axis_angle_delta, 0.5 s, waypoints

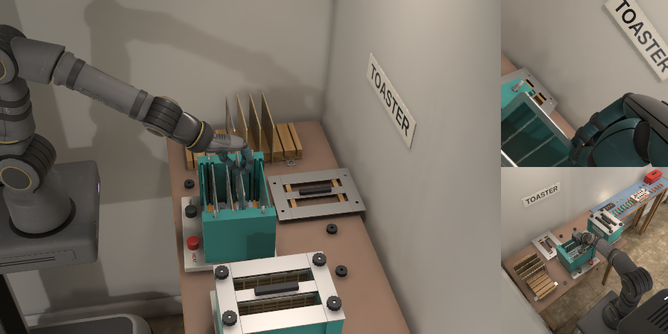R 506 -90 190, 23 -4 -97, 97 -3 24, 0, tips 12 37 103, 18 45 105, 3 45 105. Base. Camera 367 -1020 1009, 13 75 -65, 99 -17 0

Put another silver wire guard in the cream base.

position: -0.1 0.0 -4.5; rotation: -0.77 0.09 -0.63 0.1; thumb: 0.7 3.8 -2.8; index: -0.3 -2.9 -2.0; middle: 0.1 -1.8 -1.2
base: 0.0 0.0 0.0
